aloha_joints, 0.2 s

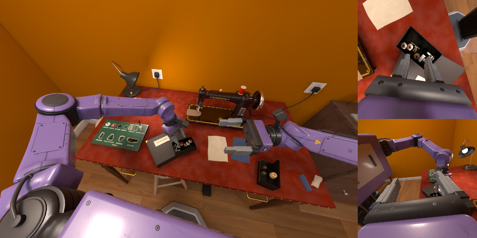R joints 137 54 26 121 49 -67 73, 382 -72 332, -21 97 -7, 98 22 1, 94. L joints 94 47 69 106 86 67 -85, 461 106 109, -7 -35 -93, -88 45 -10, 40. Torso joints 735. Base. Camera 124 20 695, 61 16 -78, 26 -97 0
[1.643, 0.819, 1.210, 1.857, 1.503, 1.177, -1.478, 0.43, 2.396, 0.935, 0.457, 2.111, 0.850, -1.177, 1.273, 1.00, 0.735, 0.000, 0.000, 0.000]

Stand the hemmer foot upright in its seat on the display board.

[1.651, 0.632, 1.210, 1.682, 1.597, 1.357, -1.892, 0.43, 2.396, 0.936, 0.457, 2.110, 0.850, -1.179, 1.273, 1.00, 0.735, 0.000, 0.000, 0.000]
